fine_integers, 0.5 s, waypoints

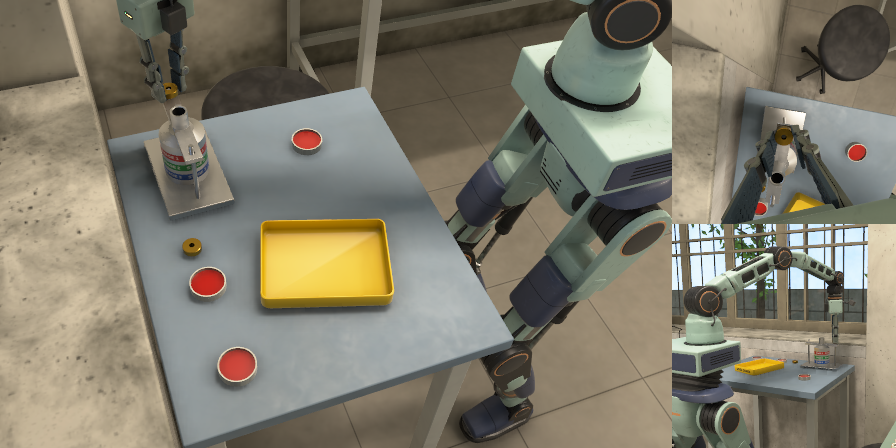R 658 -239 150, 1 -1 -100, -88 -47 0, 28. Base. Camera 733 699 929, -24 -58 -78, -95 32 5
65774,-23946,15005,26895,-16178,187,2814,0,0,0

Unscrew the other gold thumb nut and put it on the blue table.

65766,-23973,15223,31394,-414,99,2040,-10,6,0
